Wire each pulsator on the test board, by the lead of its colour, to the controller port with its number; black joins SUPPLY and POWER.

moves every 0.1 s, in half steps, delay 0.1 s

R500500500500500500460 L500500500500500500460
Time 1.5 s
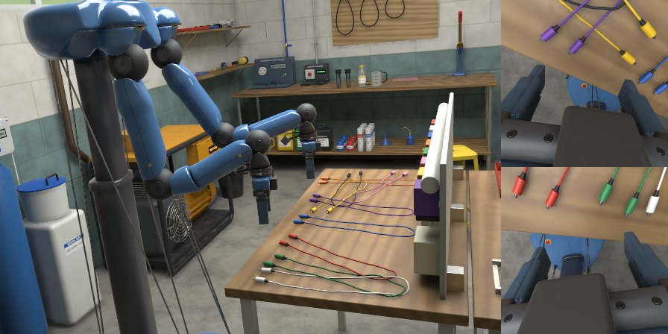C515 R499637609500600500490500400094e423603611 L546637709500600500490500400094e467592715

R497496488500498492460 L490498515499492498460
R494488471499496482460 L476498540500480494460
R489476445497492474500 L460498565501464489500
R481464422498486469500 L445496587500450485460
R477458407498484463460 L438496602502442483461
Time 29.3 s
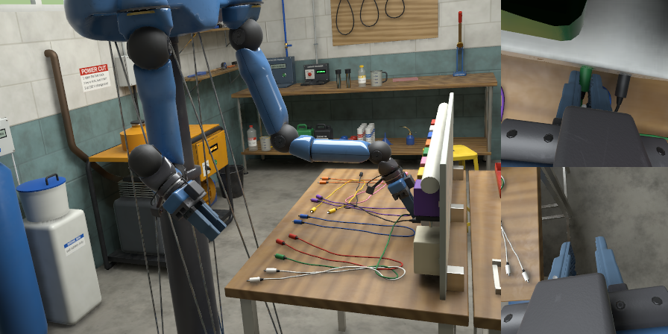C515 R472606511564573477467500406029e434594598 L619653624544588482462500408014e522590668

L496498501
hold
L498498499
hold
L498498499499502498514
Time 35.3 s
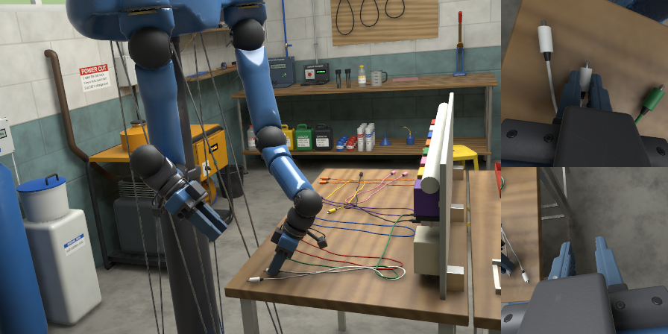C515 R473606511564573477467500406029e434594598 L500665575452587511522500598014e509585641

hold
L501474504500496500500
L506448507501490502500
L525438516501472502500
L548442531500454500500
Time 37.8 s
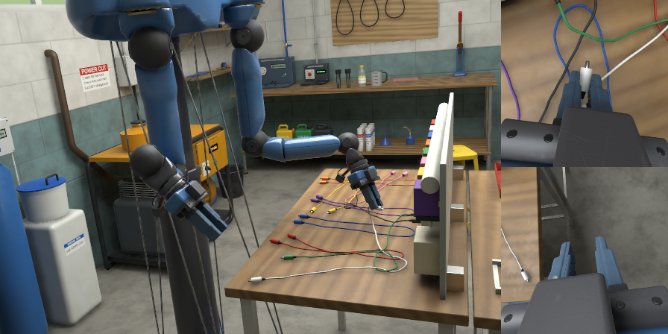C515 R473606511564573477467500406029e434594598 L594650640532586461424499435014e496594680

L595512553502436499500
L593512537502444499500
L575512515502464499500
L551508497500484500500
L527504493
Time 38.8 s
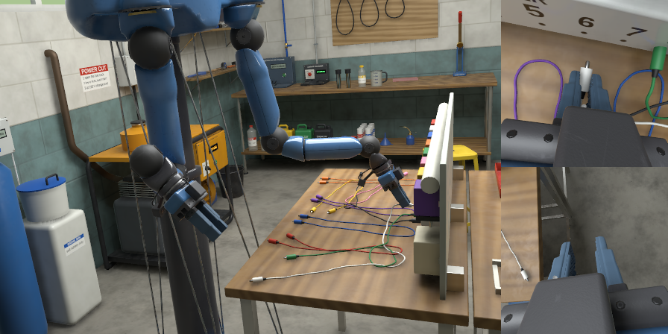C515 R473606511564573477467500406029e434594598 L618654649546587480462499408014e514593676

L535496499
L527500493
L521498492
L517498493
L518498491
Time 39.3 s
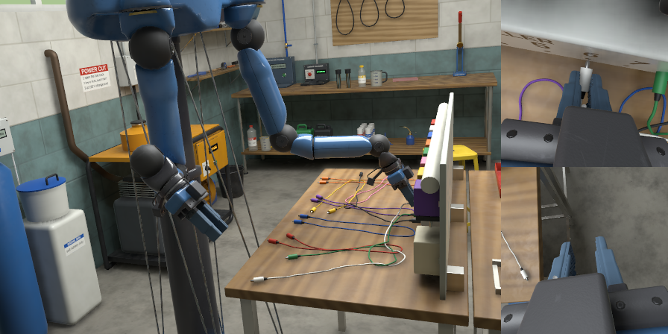C515 R473606511564573477467500406029e434594598 L626653648546587481462500408014e521591675

L522498490
L526496489
L532496487
hold
hold
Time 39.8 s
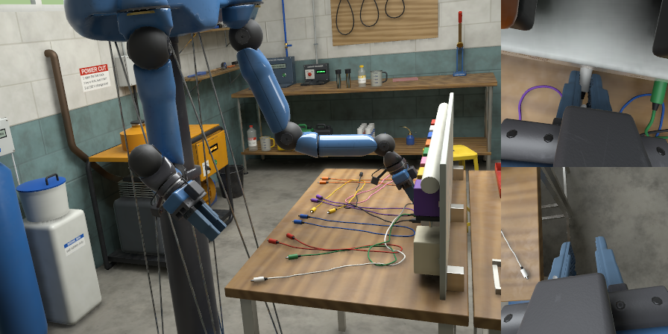C515 R472606511564573477467500406029e434594598 L629653647544588482462500407014e526590673

L510496497
L498498501
L496498501
hold
hold
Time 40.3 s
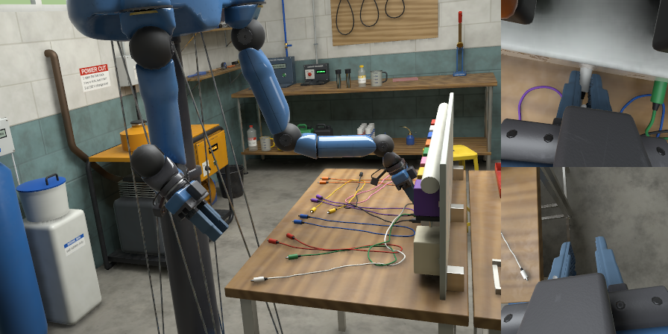C515 R473606511564573477467500406029e434594598 L629653647546587482462500407014e524590674

hold
L498498501500500500500 B500500500
hold
hold
hold
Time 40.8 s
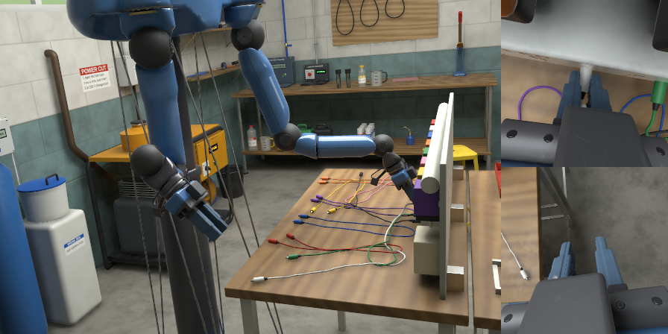C515 R473606511564573477467500406029e434594598 L629653647546587482462500407014e524590674

L498498501500500500515
hold
hold
hold
hold
L500500500
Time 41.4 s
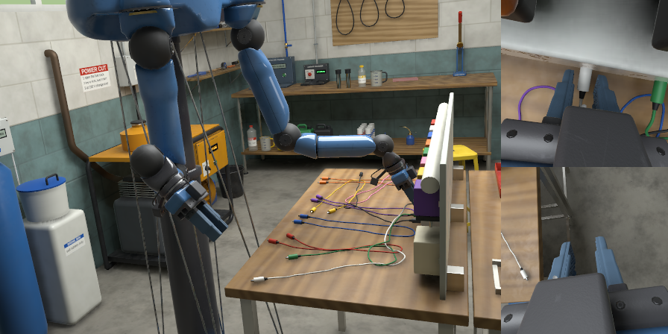C515 R473606511564573477467500406029e434594598 L629653647546587482462500407029e524590674

L500498500500500500506
L489480507500496500500
L476458517500490500500
L469440537499470498500
L467432561499448498500
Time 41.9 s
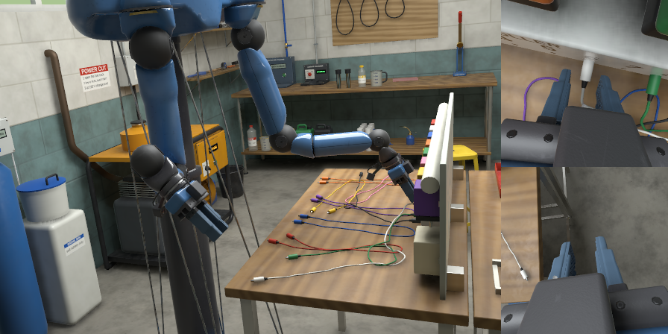C515 R473606511564573477467500406029e434594598 L625647650547587485468500405035e520591675

L467436577500436500500
L470444589500432500500
L472460597500432500500
L472474603500432500500
L471490605500434500500
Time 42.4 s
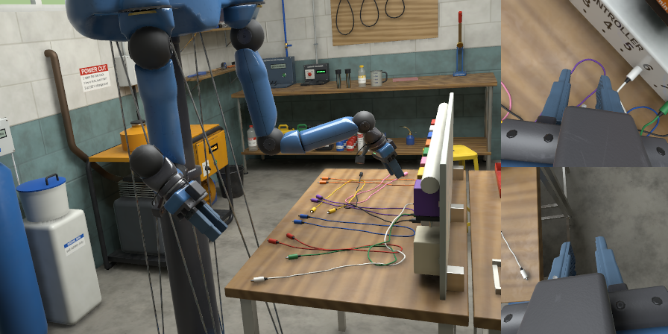C515 R473606511564573477467500406029e434594598 L616632673548586514527500404035e510593677

L468500604501436502500
L470506589502446501500
L477510568502458499500
L486508541500476500500
hold
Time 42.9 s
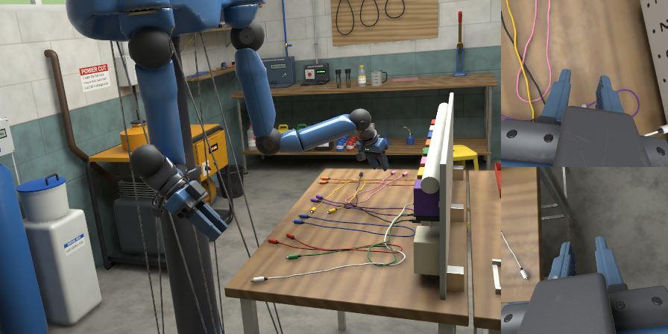C515 R473606511564573477467500406029e434594598 L609633695536586535569500428035e509594678

hold
hold
L500500500
L500500500500498500500
B500501500
B498507500
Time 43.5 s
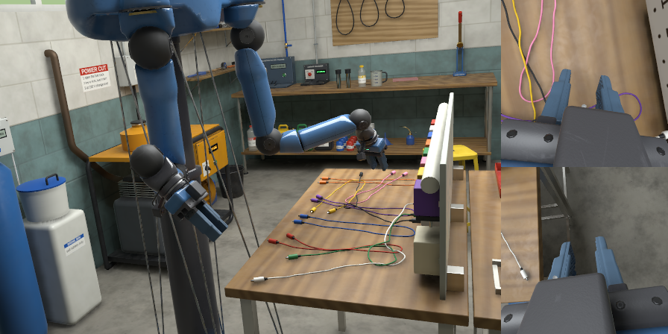C515 R473606511564573477467500406029e434594598 L609633696535587535571500429035e509593679

B496516500
B493525500
B491532500
B489538500
B488542499
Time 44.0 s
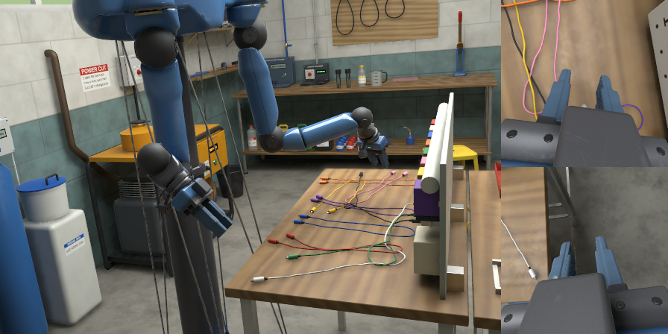C515 R476606519564573478467500406029e438594607 L612633705535586536571500430035e513593688

B487545499
B487545500
B487543500
B489539500
B490535500
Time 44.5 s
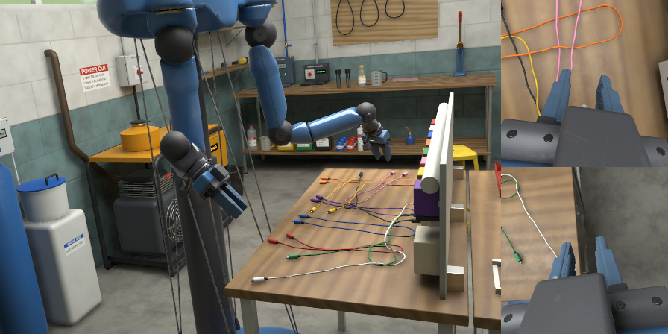C515 R485606544564573477467500406029e447594631 L622633729535587535571500429035e522593712

B492529500
B494521499
B497512500
hold
hold
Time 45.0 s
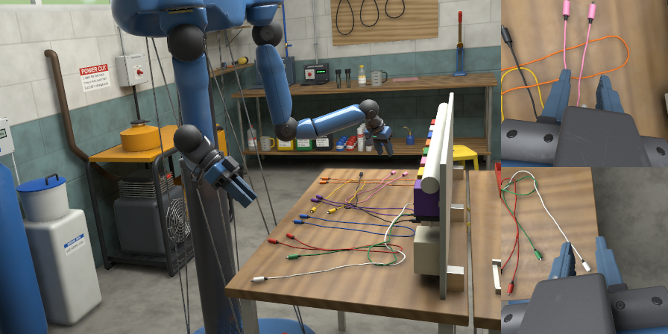C515 R491605559564573477466499406029e452594645 L627633744535587535571500429035e527593725

hold
hold
hold
L502502506
hold
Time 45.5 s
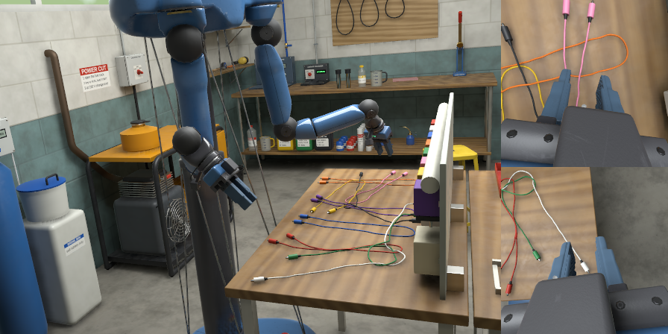C515 R490606557564573477467500406029e452594644 L627633742536586535571500429035e527593725

hold
hold
L516508514
L536522534
L555534551
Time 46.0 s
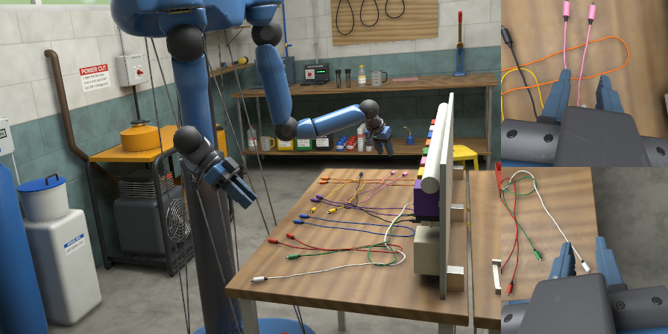C515 R491606557564573477467500406029e452594645 L628634744535587535571500429035e528593725

L567544563
L567548563
L556548553
L537540536
L520530520
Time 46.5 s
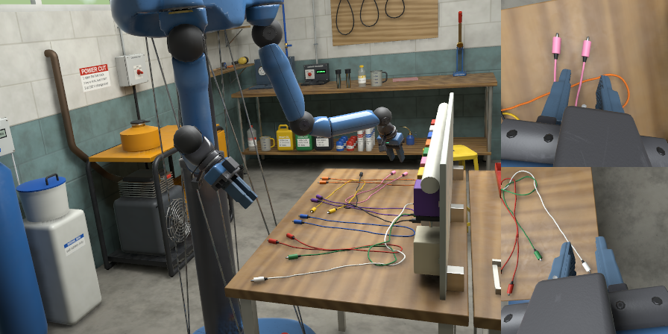C515 R491606558564573477467500406029e452594645 L644646759535587535571500429035e544590729

L508516508
hold
hold
hold
hold
hold
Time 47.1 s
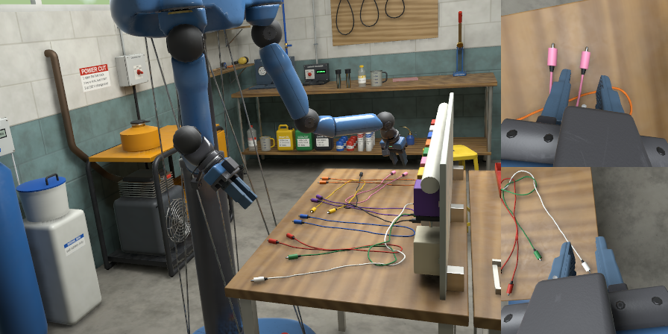C515 R491606558564573477467500406029e452594644 L647650762535587535571500429035e548588730

hold
L500500500
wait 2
L508516506
L514536513500498500500
L517546518
L519550518
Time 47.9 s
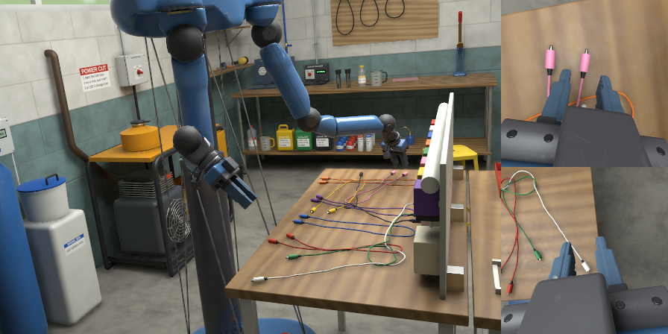C515 R491606557564573477467500406029e452594645 L648654763535587536571500430035e550587731

L516544514
L509532512
L506520507
L503510503
hold
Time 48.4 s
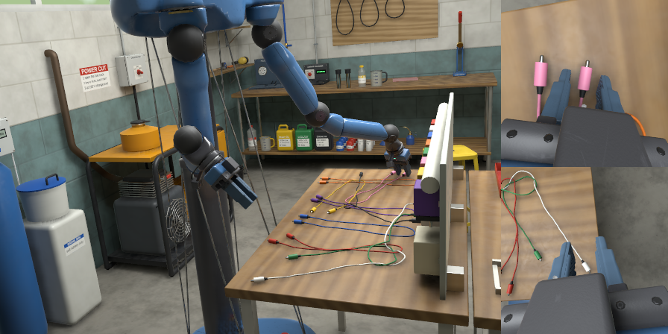C515 R491606558564573477467500406029e452594644 L652665767535587536572500430035e559583733

L500500500
L500502500500500500466
hold
hold
hold
hold
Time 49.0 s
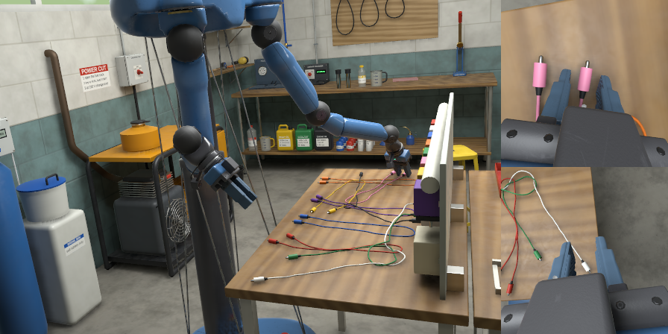C515 R491606557564573477467500406029e452594644 L652665767535587536572500430030e559583733

hold
hold
hold
hold
hold
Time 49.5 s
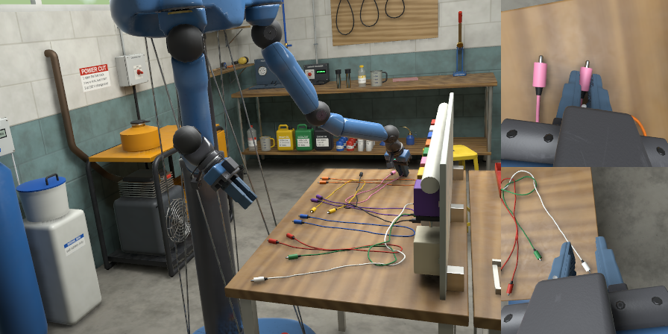C515 R491606557564573477467500406029e452594645 L652665767535587536572500430014e559583733

hold
hold
hold
L499472498500502500500
L498444492500506500500
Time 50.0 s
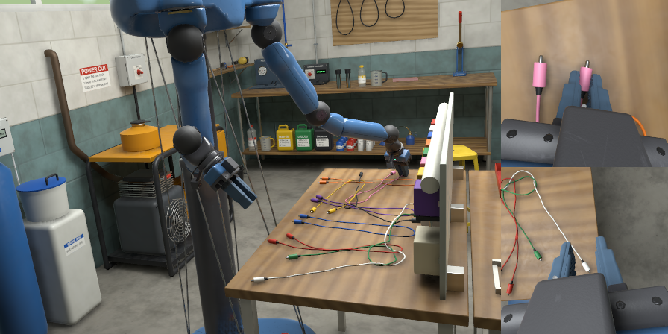C515 R491606557564573477467500406029e452594645 L652664767535587536571500430014e559583733

L489432466500522500500
L478432435500540500500
L469446409500548500500
L463464394500552500500
L461482386500554500500
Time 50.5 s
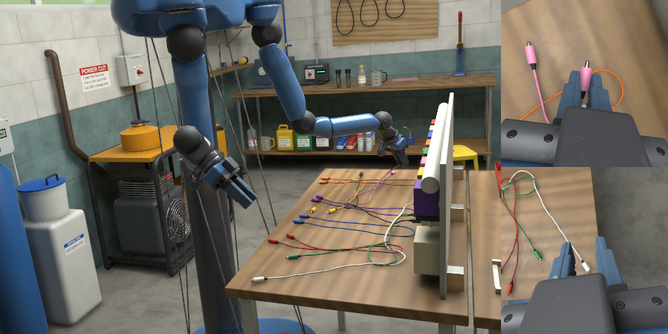C515 R491606558564573477466500406029e452594645 L647648751544587524547500412014e544590729

L460492384500554500500
L460500384500552500500
L458508385500552500500
L458516385498554501500
L460520384498554501500
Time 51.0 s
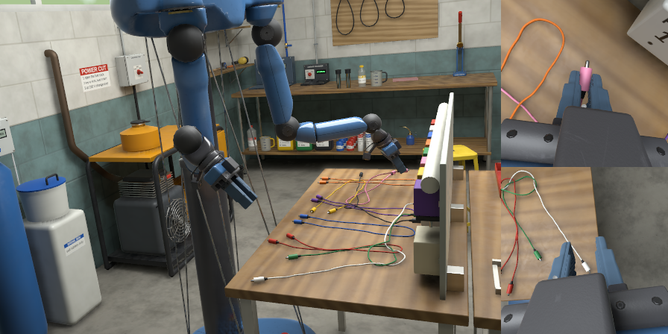C515 R491606558564573477466500406029e452594645 L636647720550587500499501400014e528593725

L476522388498550501500
L495524398500544500500
L520520428500530500500
L533516460498514501500
L524506483
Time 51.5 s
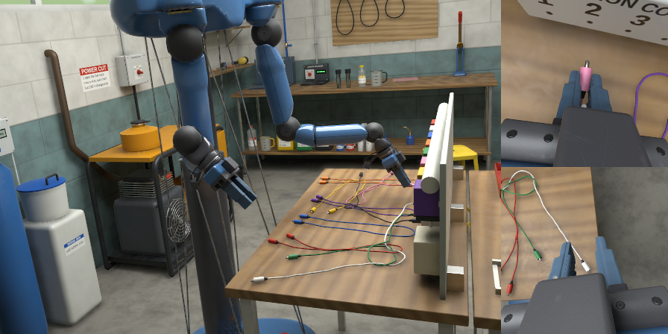C515 R491606557564573477467500406029e452594645 L635653695547586482463501407014e529593723

L509500495
hold
L498498501
hold
hold
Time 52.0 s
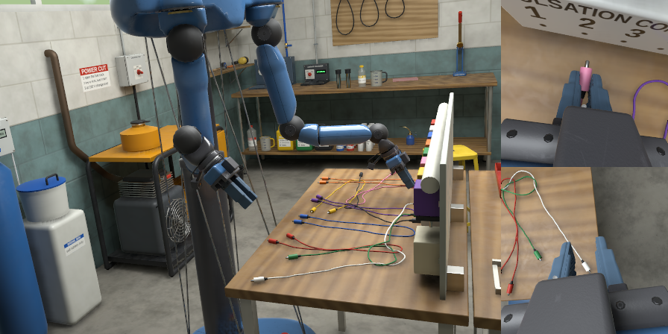C515 R491606558564573477467500406029e452594645 L637653694546586481462500407014e533593722

hold
L516500504
L531498506
L533498499
L527500493
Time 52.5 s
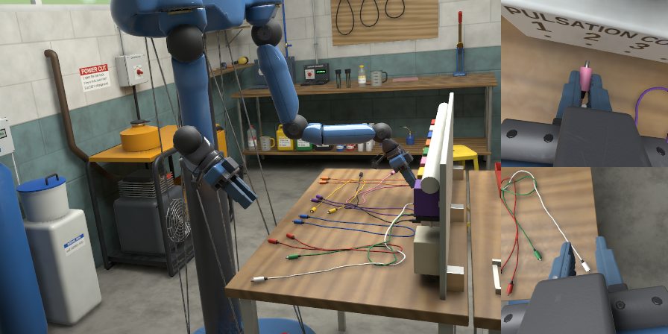C515 R491606557564573477467500406029e452594644 L641653695546586481462500407014e536592722

L522500490
L519498493
L517498493
L522498490
L528496488
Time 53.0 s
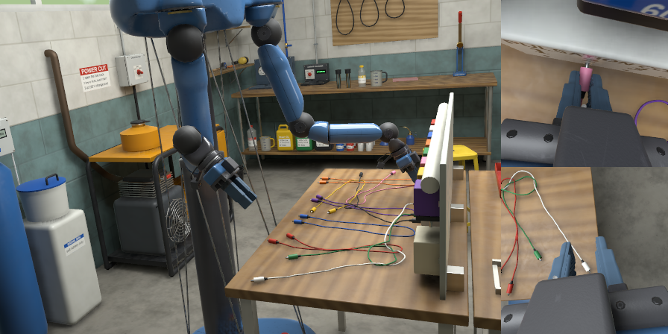C515 R490606558564573477467500406029e452594645 L646653693546587481462500407014e542590720

L534496487
hold
L523496492
L512498497
L501498502
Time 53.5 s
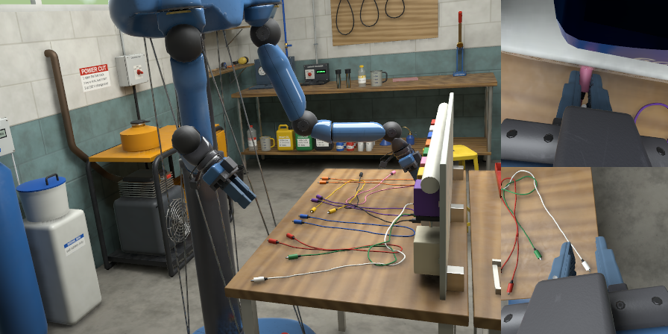C515 R490606558564573477467500406029e452594645 L648653692544588482462500407014e545589719

L498498501
L498498501
hold
hold
L500498500500500500514
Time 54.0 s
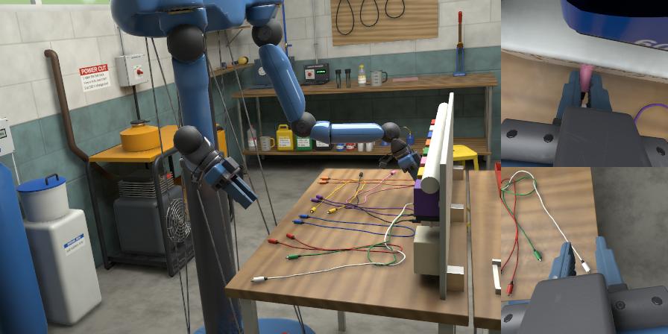C515 R491606557564573477466500406029e452594644 L648653692546587481462500407014e543590720

hold
hold
hold
L498500501
hold
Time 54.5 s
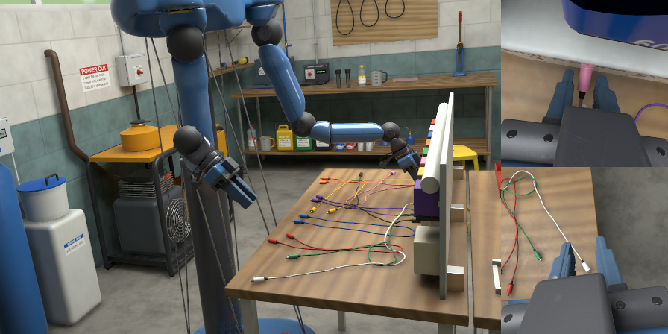C515 R491606557564573477467500406029e452594644 L647653692546587481462500407028e543590720

L490488503500504500506
L477466506500512500500
L458456507500528500500
L439460504499550498500
L425472500500564500500
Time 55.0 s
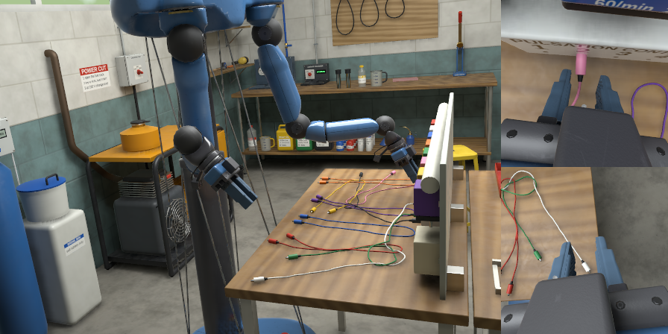C515 R491606557564573477467500406029e452594645 L641646693543587474448500415034e538591722

L420486497500568500500
L417496493498570501500
L414502490498570501500
L414502490500570500500
L412502491501570502500
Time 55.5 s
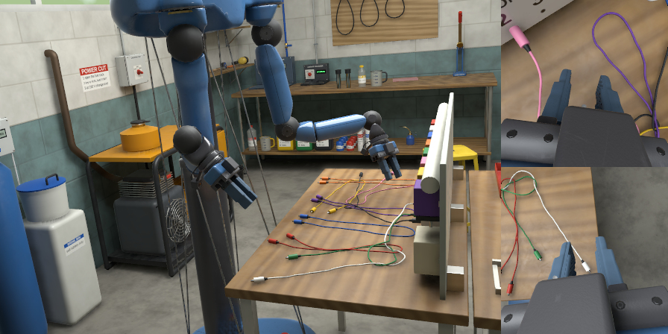C515 R491606558564573477467500406029e452594645 L618644692519586453407500463034e528593725

L412500489501570502500
L412500489500568500500
L414500490500568500500
L414502490501570502500
L415504492502570501500
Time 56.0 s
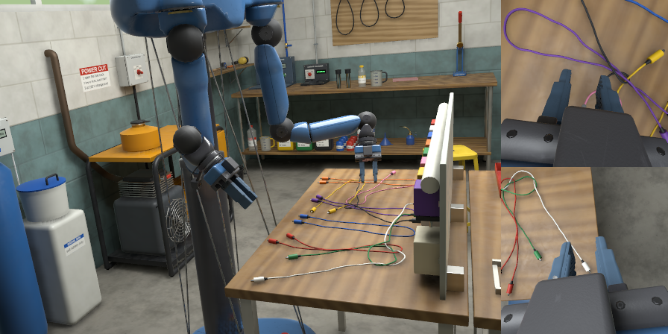C515 R491606558564573477467500406029e452594644 L594644689487587452404501528034e523594725

L417506493504568499500
L419508493505566496500
L426512493505562496500
L438520492502550499500
L454528490495532505500
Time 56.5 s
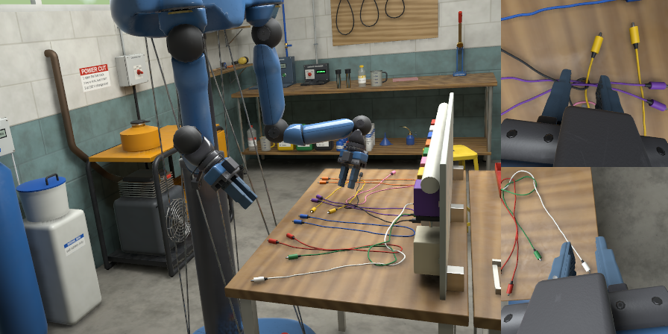C515 R491606557564573477466500406029e452594645 L573646687464589471438500578034e518594725

L473524491494516508500
L491512496
L500502500499500502500
hold
hold
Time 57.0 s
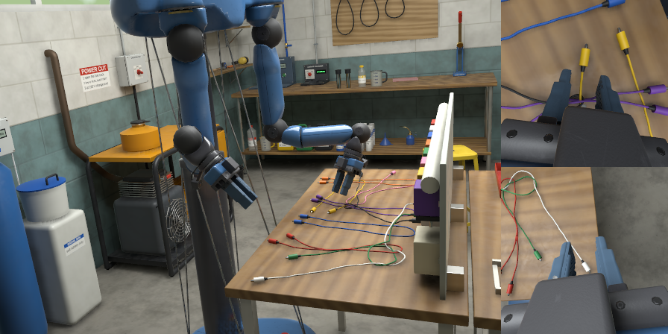C515 R491606557564573477467500406029e452594645 L568650685457586473447500585034e517594726

L488516493
L477536485
L474548482502500499500
L474550482501498498500
L480542487
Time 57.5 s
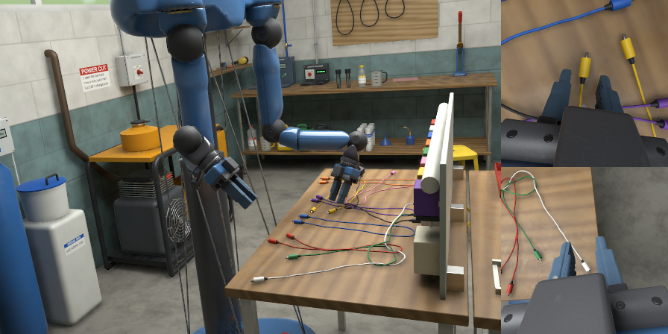C515 R491606557564573477467500406029e452594644 L563658682457587474447500585034e515594726

L485532492
L493520496
L495512497
hold
hold
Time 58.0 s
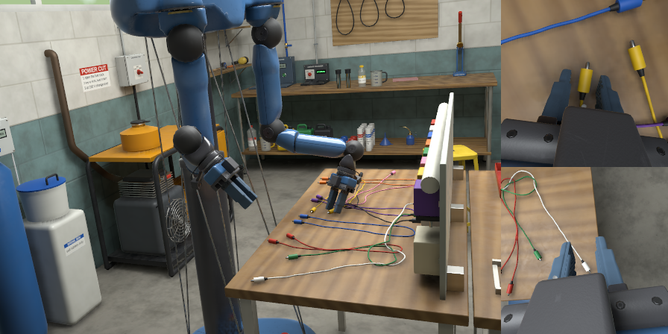C515 R491606558564573477467500406029e452594644 L560665680458587473446500584034e514594727

L500502500500500500466
hold
hold
hold
hold
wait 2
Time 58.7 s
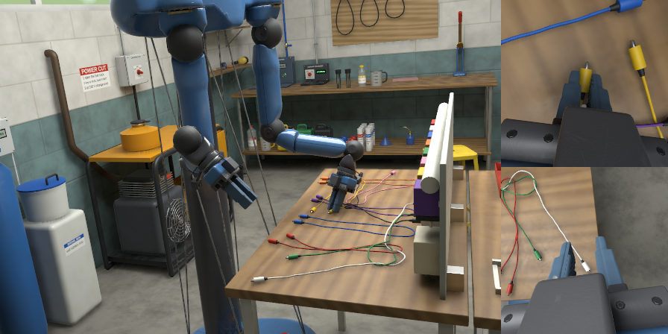C515 R491606557564573477467500406029e452594645 L560665680458587473446500584014e514594727

hold
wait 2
L501470498500494500500
L505442495500484500500
L518434481500462500500
L530442467499442502500
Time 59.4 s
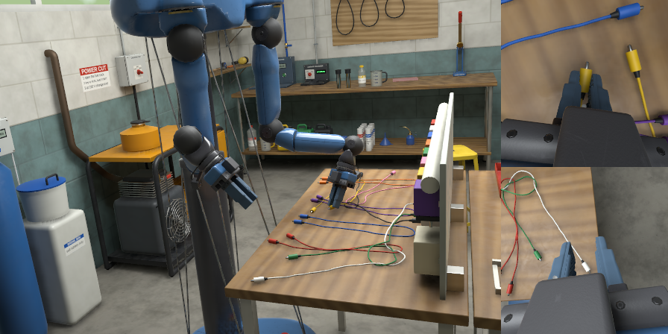C515 R491606557564573477467500406029e452594645 L561659680460587471441500581014e512594728

L542454456498434501500
L548468450500432500500
L554478446500430500500
L558484445498430501500
L558490447498432501500
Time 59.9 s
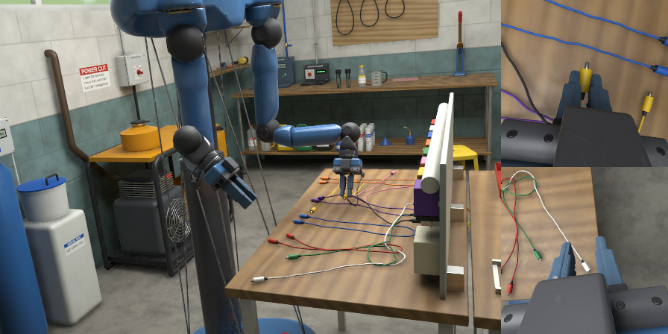C515 R491606558564573477467500406029e452594644 L573648668483587453406500533014e510594729

L556496447500430500500
L557500449499430498500
L557504451499432498500
L555510452500432500500
L555514452500430500500
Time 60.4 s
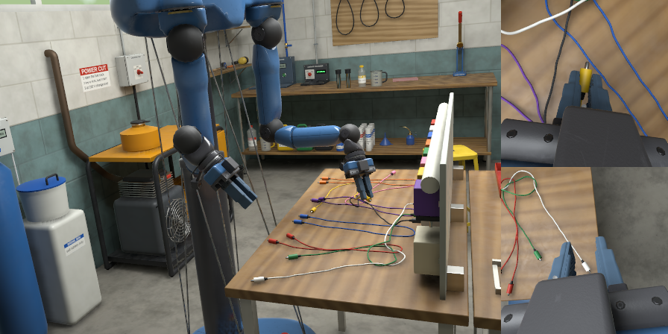C515 R491606558564573477467500406029e452594645 L588647653516587453405500469014e514594727

L556516456500430500500
L557516460500430500500
L558514463500432500500
L559514465500438500500
L553512473500458500500
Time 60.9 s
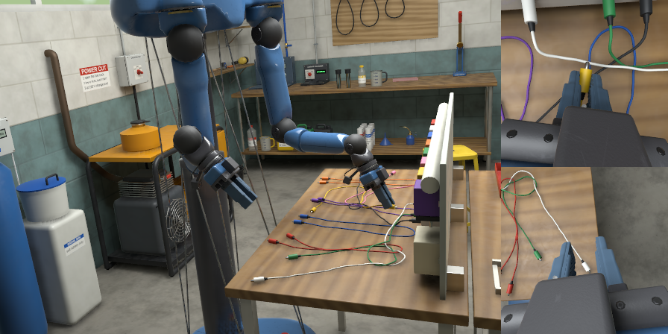C515 R491606557564573477466500406029e452594645 L605651642541587472444500417014e526593716

L544508480498480501500
L527504491498492501500
hold
hold
hold
